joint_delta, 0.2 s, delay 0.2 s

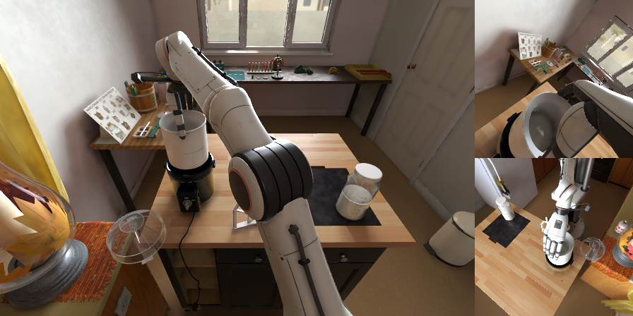R joints -29 33 49 -30 73 -4, 734 361 1278, -1 0 -100, 97 25 -1, 136, tips 25 -24 171, 31 159 171, 5 156 174, -18 152 171, -40 150 144. Torso joints 584. Base. Head 0 38. Camera 31 159 1663, 79 0 -62, 0 -100 0

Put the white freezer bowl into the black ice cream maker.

R498478596518412547500t497530506i498476507m501489501r500496501l500500500
